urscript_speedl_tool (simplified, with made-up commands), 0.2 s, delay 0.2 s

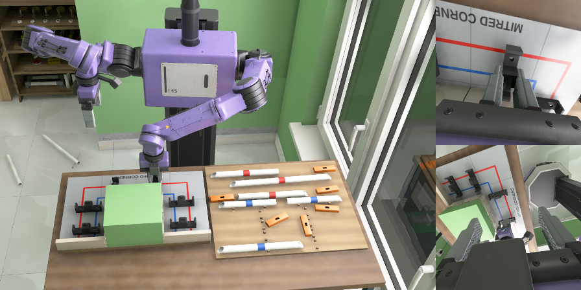R -347 1017 1194, 0 100 0, 0 0 100, 94. L -162 1285 1155, 0 100 0, 99 0 11, 21. Base. Camera 1349, 3 69 72, 100 -4 0

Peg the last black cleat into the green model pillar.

right: speedl(in_tool([0.000, 0.000, 0.000, 0.00, 0.00, 0.00]), a=5)
right: rq_move(0)
left: speedl(in_tool([0.004, -0.002, 0.035, 0.00, 0.00, 0.00]), a=5)
left: rq_move(255)
set_base([0.000, 0.000, 0.00])
